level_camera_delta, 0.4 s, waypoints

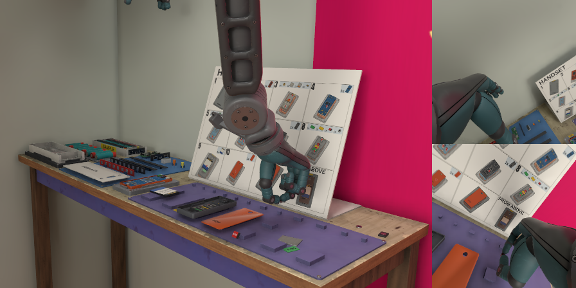R 127 258 793, 1 100 3, 81 -3 58, 0, tips 17 36 106, 19 55 108, 6 45 63, -10 43 56. L -176 -149 1178, 0 100 0, -73 0 -69, 96, tips 15 12 123, 21 -106 124, 4 -106 125, -13 -107 122. Base. Camera 296, 0 18 98, 100 -2 0

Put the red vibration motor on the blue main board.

R371497590502481503500t500505498i500495497m500500500r500500500 L500500500 B500500500
